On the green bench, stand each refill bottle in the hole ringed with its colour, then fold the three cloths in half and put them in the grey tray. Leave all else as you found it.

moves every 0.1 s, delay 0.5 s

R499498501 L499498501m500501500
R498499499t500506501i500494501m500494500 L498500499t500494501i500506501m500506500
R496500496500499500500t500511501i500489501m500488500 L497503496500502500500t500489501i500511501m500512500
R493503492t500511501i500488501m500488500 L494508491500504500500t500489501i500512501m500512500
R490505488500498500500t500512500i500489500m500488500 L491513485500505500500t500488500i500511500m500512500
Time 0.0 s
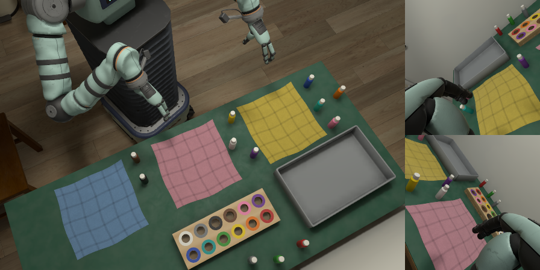C569 R466742368500600500570500429081t513490603i518589604m503590605e391740366 L545725410500600500430500571081t513510603i518411604m503410605e536728484

R486507482499497500500i500494500 L488518479500506500500i500506500m500507500
R482509477499496500500t500504500i500498500m500498500 L485523473499508500500t500495500i500502500m500501500
R479511473500495500500t500502500i500499500m500498500e471507511 L484527470499510499500i500501500m500502500
R478513471500495499500t500504500i500496500m500496500e472507512 L484528469499510499500t500496500i500504500m500504500
R478513471500495499500e474504511 L484528469500510500500m500505500
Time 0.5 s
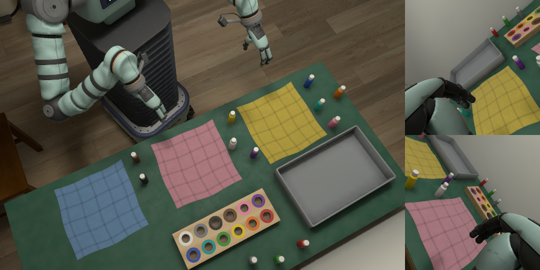C569 R464744366500600500571501430065t513500605i518577606m503578605e389741367 L544728407500600500433499574065t513500605i518423606m503422605e534730483

R478512471499495500500t500501500i500501500m500499500e477502510 L484528469500510500500t499500500i500499500m500501500
R480513474499495500500t500505500i500498500m500498500 L485527472499510500500t500495500i500502500m500502500
R484515479499496500500t500499500i500500499m500499500 L488526478499509500500t500501500i500500499m500501500
R489515486t500504500i500497500m500498500 L492524485499506500500t500496500i500503500m500502500
R494516493499499501500t500499500i500499500 L495523492t500501500i500501500m500501500
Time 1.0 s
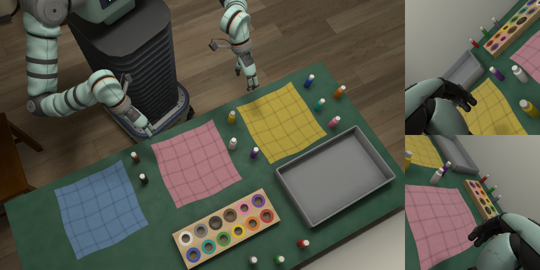C569 R454750351500600501577500436050t513508605i518571606m503571605e374744372 L536743391500600501446500584050t513492605i518429606m504429605e528734476

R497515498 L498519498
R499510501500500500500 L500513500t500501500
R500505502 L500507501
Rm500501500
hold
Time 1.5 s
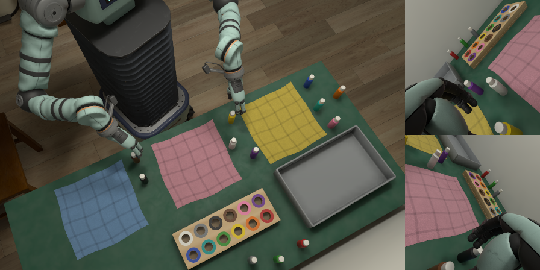C569 R445759339500600500581500442045t513511605i518569605m504569605e364745377 L530758378501600501459500591045t513489605i518431605m504432605e523735470

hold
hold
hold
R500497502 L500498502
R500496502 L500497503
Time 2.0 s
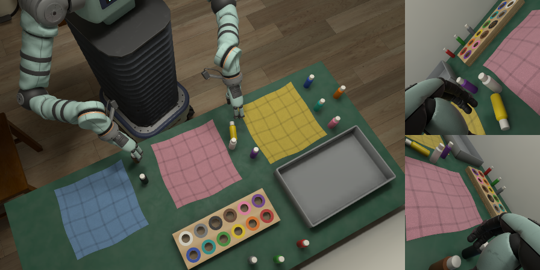C569 R445764339500600500581500442046t513510605i518569605m504568605e363747380 L529763377500600500459500591046t513490605i518431605m504432605e521737471

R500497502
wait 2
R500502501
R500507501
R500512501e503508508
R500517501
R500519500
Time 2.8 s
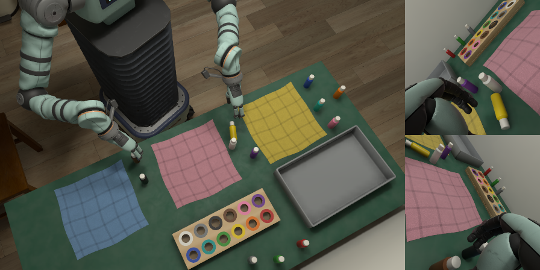C569 R445763339500600500581500442046t513510605i518569605m504569605e363747380 L529763378500600500459500591046t513490605i518431605m504432605e521737471

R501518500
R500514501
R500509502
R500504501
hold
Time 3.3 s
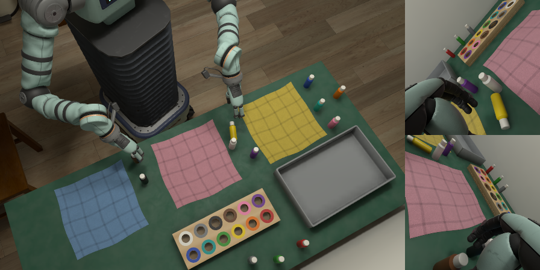C569 R445769339500600500581500442046t513510605i518569605m504569605e364750383 L529763378500600500458500591046t513490605i518431605m504432605e521738471

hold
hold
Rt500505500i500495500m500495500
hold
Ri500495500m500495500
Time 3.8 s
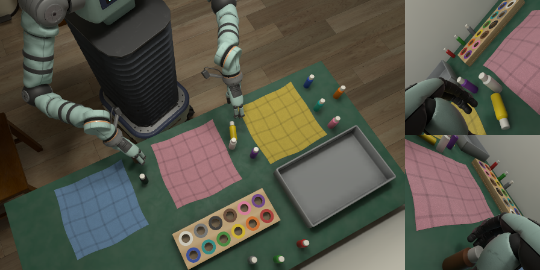C569 R445776339500600500581500442046t513510605i518569605m504569605e364752386 L529763378500600500458500591046t513490605i518431605m504432605e521738471

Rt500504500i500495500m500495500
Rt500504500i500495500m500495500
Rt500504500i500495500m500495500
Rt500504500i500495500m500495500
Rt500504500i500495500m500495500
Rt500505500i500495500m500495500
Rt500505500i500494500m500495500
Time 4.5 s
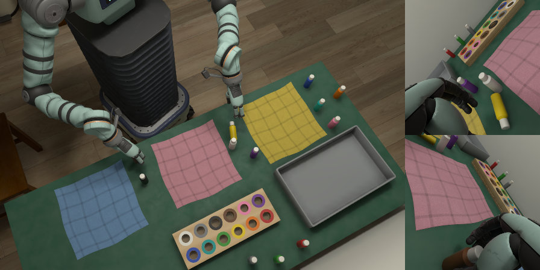C569 R445776339500600500581500442036t513515605i518563605m504563605e364752386 L529763378500600500458500591046t513490605i518431605m504432605e521738471

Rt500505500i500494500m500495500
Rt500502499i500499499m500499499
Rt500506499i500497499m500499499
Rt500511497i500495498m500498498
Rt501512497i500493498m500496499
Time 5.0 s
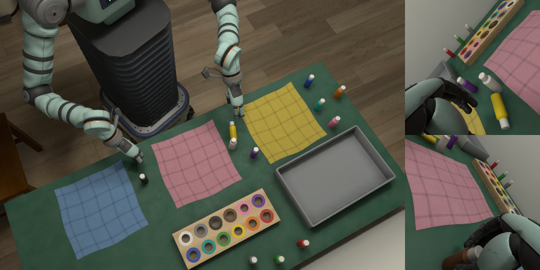C569 R445776339500600500581500442022t513521605i518555605m504555605e364752386 L529763378500600500458500591046t513490605i518431605m504432605e521738471

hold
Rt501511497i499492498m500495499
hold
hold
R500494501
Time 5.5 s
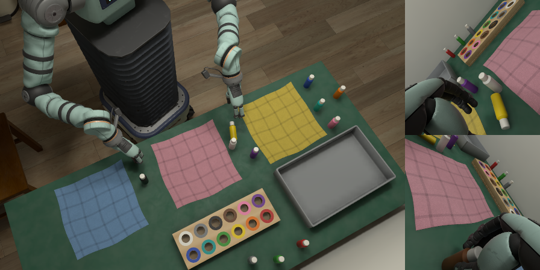C569 R445776339500600500581500442018t513522605i518553605m503554605e364752386 L529763378500600500458500591046t513490605i518431605m504432605e521738471

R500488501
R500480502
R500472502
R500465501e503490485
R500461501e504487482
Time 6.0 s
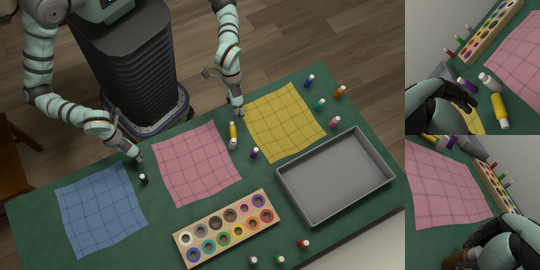C569 R445776339500600500581500442017t513523604i518552606m503553606e364752386 L529763378500600500458500591046t513490605i518431605m504432605e521738471

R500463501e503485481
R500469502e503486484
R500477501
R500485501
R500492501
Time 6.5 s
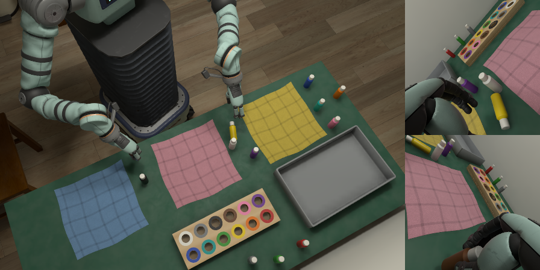C569 R445765339500600500581500442017t513523604i518552606m503553606e364748381 L529763378500600500458500591046t513490605i518431605m504432605e521737471

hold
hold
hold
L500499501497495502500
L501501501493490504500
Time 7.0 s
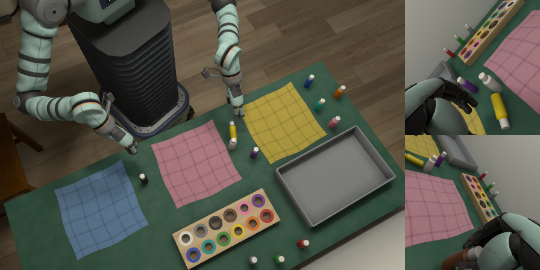C569 R445751339500600500581500442017t513523604i518552606m503553606e365741373 L529763378500600500458500591046t513490605i518431605m504432605e521737471

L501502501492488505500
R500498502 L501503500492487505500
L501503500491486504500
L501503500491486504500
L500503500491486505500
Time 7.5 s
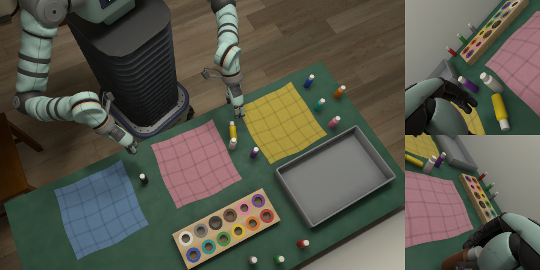C569 R445750338500600500581500442017t513523604i518552606m503553606e365741373 L529763378498600497454502589046t513490605i518431605m504432605e521738471

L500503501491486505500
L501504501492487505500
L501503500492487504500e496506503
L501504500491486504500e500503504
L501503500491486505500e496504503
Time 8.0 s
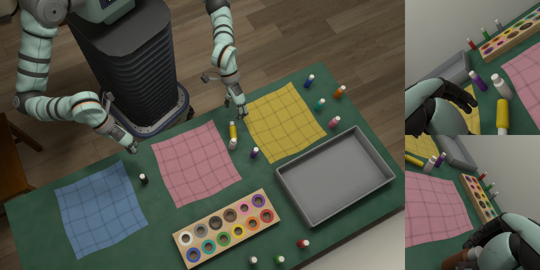C569 R445750339500600500581500442017t513523604i518552606m503553606e365741373 L530766376492598480432510573046t513490605i518431605m504432605e517744475

L500503501491487505500e494504502
L500504501491486505500e497503502
L500504500492486505500e499501501
L500504500492487505500e499501500
L500503500491487504500e498501499
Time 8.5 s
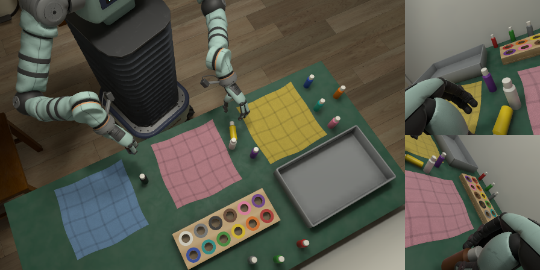C569 R445750338500600500581500442017t513523604i518552606m503553606e365741373 L530768375491592462415513551046t513490605i518431605m504432605e513748477

Rt500511497m501495497 L500503501491486504500e497501499
L499504501492486505500e497500497
L500504500492486505500e496500496
L499503499491487505500e491503495
L499503500491487505500
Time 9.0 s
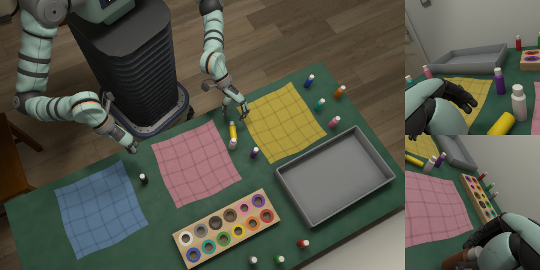C569 R445750339500600500581500442017t513523604i518552606m503553606e365741373 L530771374494584446404510526046t513490605i518431605m504432605e511750478

L500506500494490503500
L500507498497494502500
L501510496498497501500
L501513496
L501515496
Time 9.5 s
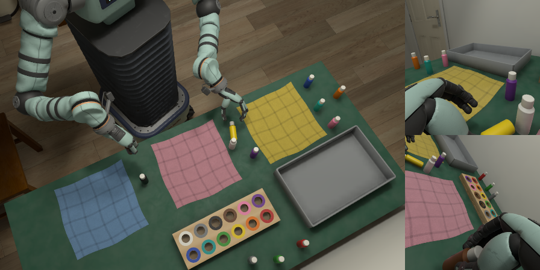C569 R445750339500600500581500442017t513523604i518552606m504553605e365741373 L531773373503574432400503499046t513490605i518431605m504432605e508751477

L500515496
L500512497e502495494
L500508498
L500504499
hold
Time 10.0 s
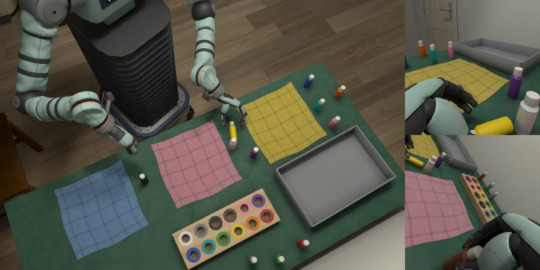C569 R445750339500600500581500442017t513523604i518552606m504553605e365741373 L531779371507570429400500490046t513490605i518431605m504432605e503752474

hold
Lt500497500i500503500m500503500
Lt500495500i500505500m500505500
Li500505500m500505500
Lt500495500i500505500m500505500
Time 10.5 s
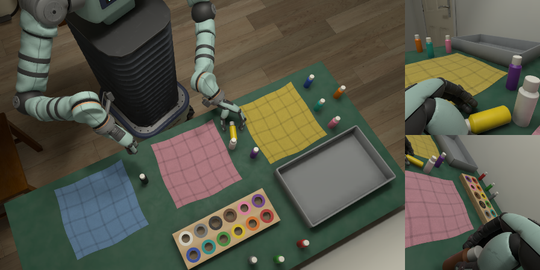C569 R445750339500600500581500442017t513523604i518552606m504553605e365741373 L531785369507570429400500490046t513490605i518431605m504432605e503750472

Rt501511497m500496499 Lt500496500i500505500m500505500
Lt500496500i500505500m500505500
Lt500496500i500505500m500505500
Lt500495500i500505500m500505500
Lt500495500i500505500m500505500
Lt500495500i500505500m500505500
Lt500497500i500505500m500503500
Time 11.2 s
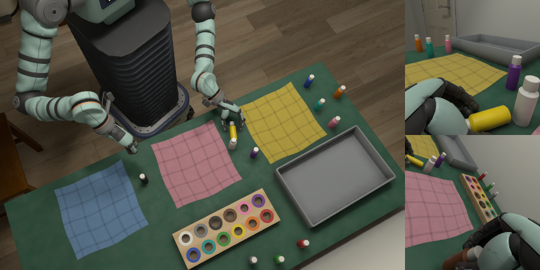C569 R445750339500600500581500442017t513523604i518552606m504553605e365741373 L531785369507570429400500490033t513484605i518438605m504439605e503751472

Lt500498499i500501499m500501499
Lt500493498i500503499m500502499
Lt501489497i500505498m500503498
Lt501488497i500507498m500504499
hold
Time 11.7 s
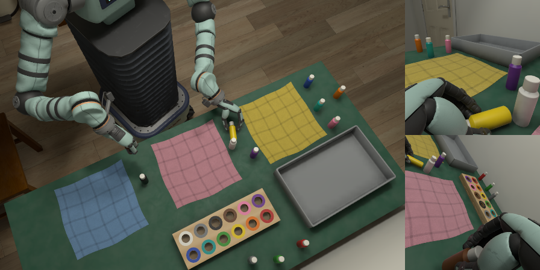C569 R445750339500600500581500442017t513523604i518552606m503554605e365741373 L531785369507570429400500490021t513479605i518445606m504445606e503750472

hold
L500494503
L500488504
L500480506
L500474507
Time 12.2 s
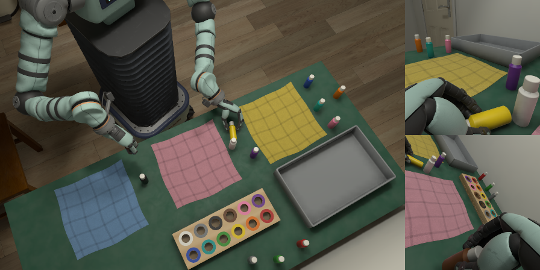C569 R445750339500600500581500442017t513523604i518552606m503554605e365741373 L531785369507570429400500490019t513477604i518446605m504446605e503751472

L500471508
L500472509e504501504
L501476508501501499500
L501481506502503497500
L501486505505507493500
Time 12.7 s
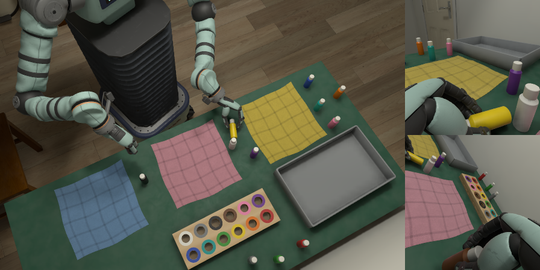C569 R445750339500600500581500442017t513523604i518552606m503554605e365741373 L531781370507570429400500490019t513477604i518446605m504446606e504751473

L501489504507510491500
L502490504508511490500
L502490504508511490500
L502490504507511490500e518490504
L502490504507511490500e519489504
